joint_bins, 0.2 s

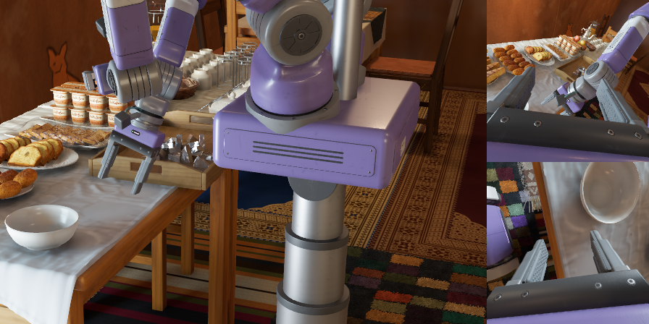R joints 20 74 29 118 46 -40 25, 413 -2 131, 30 25 -92, 95 2 31, 66. L joints 35 33 2 146 95 61 -1, 362 104 381, 55 -81 -19, -79 -58 17, 94. Torso joints 387. Camera -294 1394 715, 29 -90 -33, -95 -31 3

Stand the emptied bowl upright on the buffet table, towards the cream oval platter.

129 127 128 129 127 128 129 178 128 128 128 128 128 128 128 255 128
